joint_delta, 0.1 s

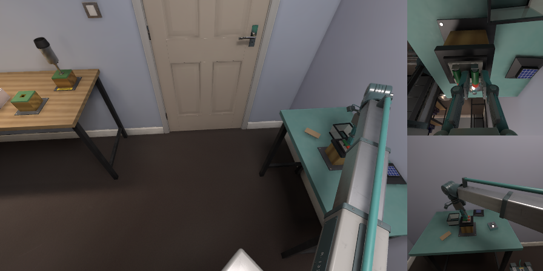R joints -12 90 223 202 -12 -105 140, 867 132 130, -21 -24 -95, 77 -64 -1, 20. Torso joints 650. Base. Camera 8 225 833, 43 45 -78, 72 -69 0

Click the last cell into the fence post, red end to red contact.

R502508498498499493496508 B500500500
